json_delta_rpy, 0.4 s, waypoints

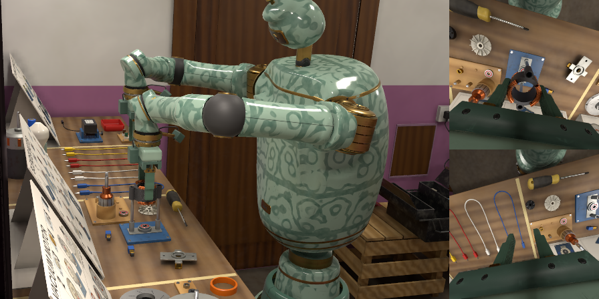R 462 -258 174, 0 0 -100, 1 100 0, 39. L 486 -4 118, 0 1 -100, 0 100 1, 57. Base. Camera 829 1399 682, -35 -89 -30, -94 34 7

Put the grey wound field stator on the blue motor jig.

{"right": {"position": {"x": -0.2, "y": 0.2, "z": 0.1}, "rotation": {"roll": 0.1, "pitch": 0.0, "yaw": 0.0}}, "left": {"position": {"x": 0.0, "y": -0.1, "z": -9.1}, "grip": 0.43}, "base": {"forward": 0.1, "left": -0.2, "turn_left": 0.0}}
